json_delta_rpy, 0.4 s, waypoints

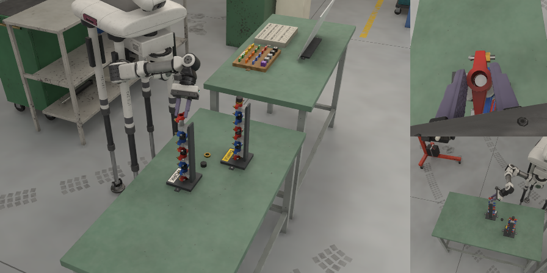R 751 -277 360, 38 -60 -71, -84 -54 0, 29. Base. Camera 1991 -1237 1354, -61 54 -58, 67 74 -2

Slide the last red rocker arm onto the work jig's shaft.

{"arm": {"position": {"x": -0.3, "y": 0.3, "z": -29.7}, "rotation": {"roll": 0.1, "pitch": 0.0, "yaw": 0.1}, "grip": 0.00}, "base": {"forward": -0.1, "left": -0.1, "turn_left": 0.0}}
